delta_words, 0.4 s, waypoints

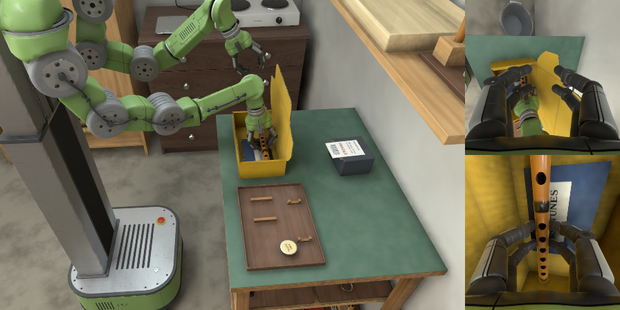R 112 865 983, 21 98 1, -97 21 -8, 16, tips 18 -16 146, 18 16 146, -18 16 146, -18 -16 146. L 75 646 1151, 50 86 4, 86 -50 7, 34, tips 18 25 147, 18 -25 147, -18 -25 147, -18 25 146. Base. Camera 894, 0 68 73, 100 0 0

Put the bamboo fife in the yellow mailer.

R down 1 tipaway 0 open 5t500497500i500503500m500502500r500497500 L right 0 open 1t500500500i500500500m500500500r500500500 B500500500
